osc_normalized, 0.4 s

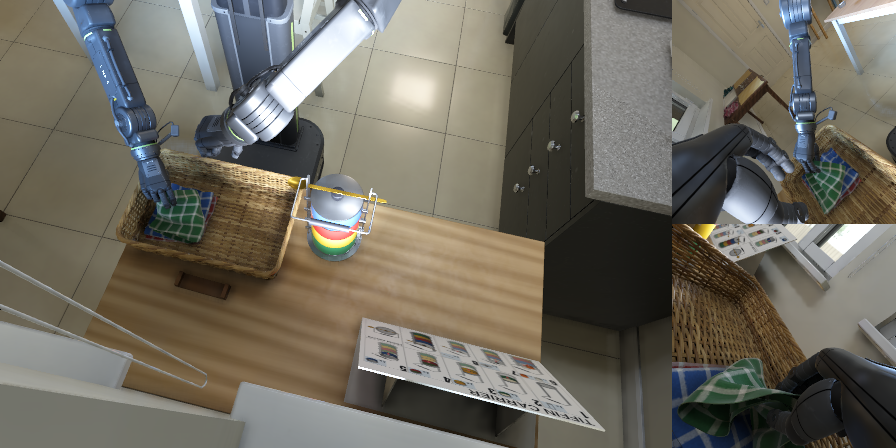R 522 -28 77, 27 9 -96, 77 57 27, 0, tips 14 33 103, 20 47 105, 5 45 105, -8 36 47, -18 35 42. L 516 160 357, 0 -4 -100, 11 99 -4, 29, tips 13 -18 105, 20 -60 106, 6 -60 105, -8 -34 55, -18 -33 50. Base. Camera 945 436 1069, -42 -5 -91, -21 98 4

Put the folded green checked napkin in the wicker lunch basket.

[-0.072, -0.030, -0.086, -0.082, 0.009, -0.015, 1.00, 0.000, 0.000, 0.000, 0.000, 0.000, 0.000, 0.000, 0.000, 0.000, 0.000, 0.000, 0.000, 0.000, 0.000, 0.000, 0.000, 0.000, 0.000, 0.000, 0.000, 0.000, 0.27, 0.000, 0.000, 0.000, 0.000, 0.000, 0.000, 0.000, 0.000, 0.000, 0.000, 0.000, 0.000, 0.000, 0.000, 0.000, 0.000, 0.000, 0.000]
